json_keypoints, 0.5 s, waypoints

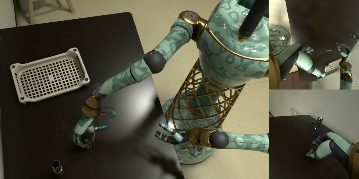R 564 -291 40, 18 38 -91, 90 -44 0, 16, tips 13 26 104, 18 53 105, 4 55 105. L 425 -86 142, 9 -100 0, 0 0 100, 73, tips 13 4 105, 18 -83 105, 4 -82 105. Camera 872 -25 1172, -45 -18 -87, -51 86 9
{"right": {"points": [541.9, -336.4, 149.3, 548.1, -282.9, 40.5, 579.9, -298.6, 40.4], "thumb": [13.0, 25.9, 103.8], "index": [17.9, 53.3, 104.7], "middle": [3.8, 54.7, 104.8]}, "left": {"points": [415.0, 33.5, 142.4, 425.4, -86.3, 188.6, 425.6, -85.8, 95.1], "thumb": [12.7, 3.6, 104.5], "index": [17.7, -82.6, 105.3], "middle": [3.6, -82.2, 105.2]}}

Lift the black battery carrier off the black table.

{"right": {"points": [542.4, -336.7, 159.5, 555.2, -286.5, 50.8, 573.7, -295.6, 50.7], "thumb": [14.0, 36.3, 101.2], "index": [16.9, 46.8, 102.6], "middle": [3.7, 50.5, 103.4]}, "left": {"points": [415.0, 33.4, 142.4, 425.4, -86.3, 188.7, 425.6, -85.9, 95.0], "thumb": [12.8, 3.9, 104.5], "index": [17.7, -82.8, 105.3], "middle": [3.5, -81.6, 105.2]}}
